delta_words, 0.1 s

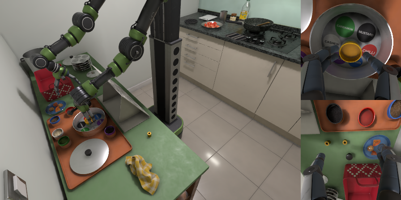R -588 615 839, 0 100 0, -76 0 -65, 126, tips 0 -75 146, 12 74 147, -12 74 147. L -422 709 637, 1 100 0, -72 1 70, 59, tips 0 39 145, 12 -37 147, -12 -38 147. Base. Camera 1627, -4 67 74, 100 6 0

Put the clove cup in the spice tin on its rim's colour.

R right 0 tipaway 0 L right 19 up 26 near 11 cw 5 open 2t500502500i500497500m500498500
